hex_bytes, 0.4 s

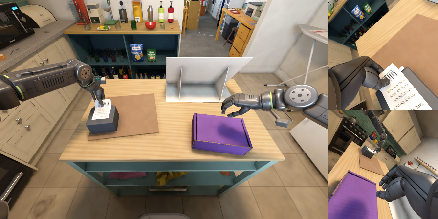R 248 383 336, -30 94 16, -83 -34 44, 12, tips 12 27 105, 18 52 105, 4 52 105, -11 52 102, -24 54 92. L -313 455 466, 5 93 -37, 12 -38 -92, 0, tips 15 -33 104, 17 -46 106, 4 -45 105, -10 -55 102, -23 -57 92. Base. Head 0 47. Camera 1414, 0 73 68, 100 0 0

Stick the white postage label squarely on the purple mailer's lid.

8027FD7FE800800800D9B8008008008008008008008008008008008008008008008018057FF800800800FFF80271978C80E8027F57FF8327DD800800800800800800800800800800800
